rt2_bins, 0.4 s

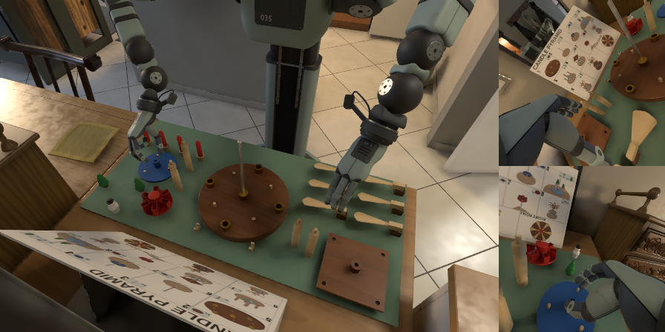R 547 -218 65, 24 41 -88, 87 -50 0, 30, tips 13 18 104, 20 61 105, 5 61 105, -8 34 56. L 561 279 162, 0 1 -100, -94 34 0, 81, tips 13 10 103, 18 -89 104, 3 -89 105, -11 -90 102. Base. Camera 968 244 646, -61 -25 -75, -36 93 -2

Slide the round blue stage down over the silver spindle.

0 127 127 109 127 129 126 179 128 131 128 128 125 128 128 124 128 128 128 128 128 128 128 128 128 128 0 128 128 128 128 128 128 128 128 128 128 128 128 128 128 128
